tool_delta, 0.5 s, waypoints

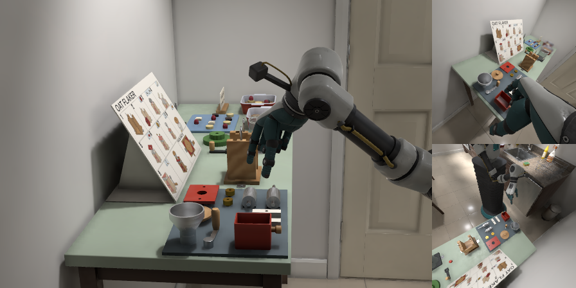R 68 381 1008, -32 93 -16, -24 8 97, 56, tips 15 -2 125, 15 94 126, 6 44 74, -10 40 66, -21 39 60. Base. Camera 609, -1 32 95, 100 4 0

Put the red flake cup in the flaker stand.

R440562554481515524492t500507500i500495500m500500500r500500500l501500500
